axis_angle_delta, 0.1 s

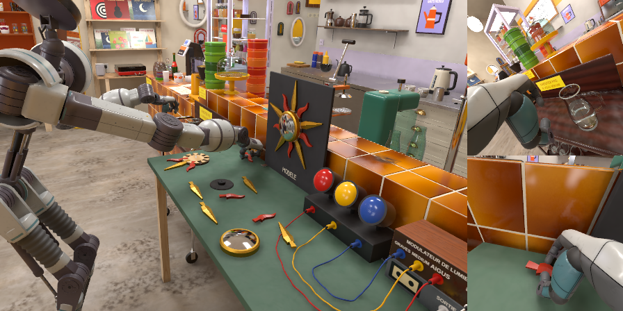R 886 373 7, -6 44 -89, 97 25 6, 9, tips 25 36 133, 27 77 135, 9 54 86. L 475 716 147, 23 28 -93, -52 -78 -36, 18, tips 24 -31 133, 25 -85 135, 9 -54 93. Base. Camera 572 -1304 707, 12 92 -38, 99 -12 2

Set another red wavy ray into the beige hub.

right position: -1.2 -0.3 3.1; rotation: 0.00 0.00 1.00 2.5; gripper: 0.0; thumb: -0.1 0.3 -0.1; index: 0.0 -0.4 -0.1; middle: 0.0 0.0 -0.4
left position: 0.0 0.0 0.1; gripper: 1.8; thumb: 0.0 0.0 0.0; index: 0.0 0.0 0.0; middle: 0.0 0.0 -0.1
base: 0.0 0.0 0.0
